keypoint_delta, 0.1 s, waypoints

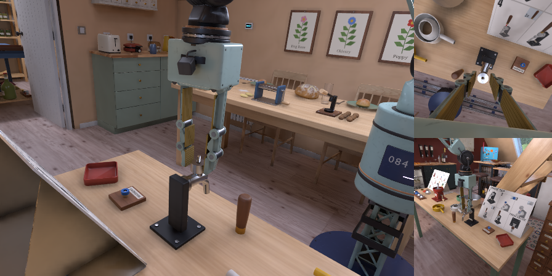R 0 259 522, 0 100 0, -85 0 53, 45. Camera 421, 3 37 93, 100 -7 0

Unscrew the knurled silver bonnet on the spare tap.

R500500500463500523537500477
